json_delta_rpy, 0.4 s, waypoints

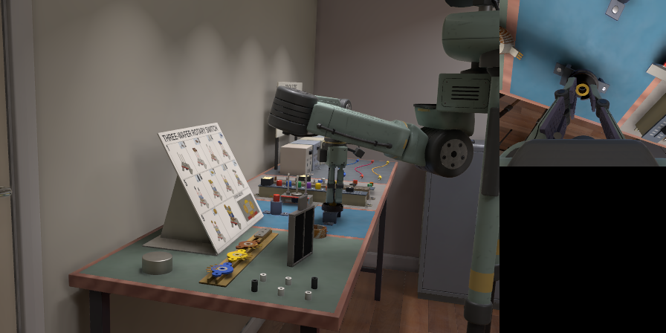R 534 -155 823, 0 0 -100, 56 -83 0, 21. Base. Camera 35 1279 1141, 47 -87 -16, -88 -48 2

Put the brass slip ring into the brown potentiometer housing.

{"arm": {"position": {"x": -0.4, "y": -0.1, "z": -6.8}, "grip": 0.11}, "base": {"forward": -0.2, "left": 0.0, "turn_left": 0.0}}
